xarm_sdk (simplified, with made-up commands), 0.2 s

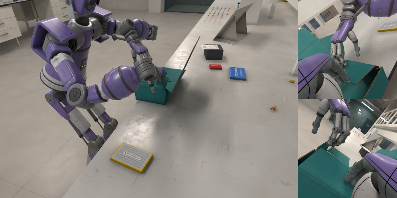R 534 -118 1001, 1 29 -96, 0 96 29, 55, tips 15 12 124, 21 81 125, 4 82 125, -12 82 122. L 411 -8 1031, 15 -10 -98, -84 51 -18, 66, tips 15 -6 125, 21 -87 125, 4 -87 125, -13 -87 122. Base. Camera 808 -912 1479, -31 78 -55, 94 35 -2
right.set_servo_cartesian([533.7, -118.4, 1001.4, 162.9, 0.4, 179.6])
right.set_gripper_position(486)
right.move_thumb(14.9, 11.8, 124.3)
right.move_index(21.2, 81.3, 125.3)
right.move_middle(4.0, 81.9, 125.2)
right.move_ring(-12.2, 81.8, 121.9)
left.set_servo_cartesian([411.0, -7.8, 1030.7, -169.6, -0.4, -121.2])
left.set_gripper_position(582)
left.move_thumb(14.8, -6.5, 124.6)
left.move_index(21.4, -87.0, 125.3)
left.move_middle(4.1, -87.4, 125.2)
left.move_ring(-12.7, -87.4, 121.9)
base.move(0.0, 0.0, 0.0)

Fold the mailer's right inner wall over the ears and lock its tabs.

right.set_servo_cartesian([534.4, -119.1, 992.6, 164.1, -0.1, 179.5])
right.set_gripper_position(455)
right.move_thumb(14.9, 11.4, 124.3)
right.move_index(21.3, 81.9, 125.6)
right.move_middle(3.7, 75.6, 125.4)
right.move_ring(-12.2, 82.0, 121.9)
left.set_servo_cartesian([409.9, -37.3, 1030.1, -163.6, -1.0, -129.3])
left.set_gripper_position(588)
left.move_index(21.3, -87.2, 125.3)
left.move_middle(4.4, -87.0, 125.0)
left.move_ring(-12.6, -86.8, 122.1)
base.move(-0.1, 0.0, 0.0)
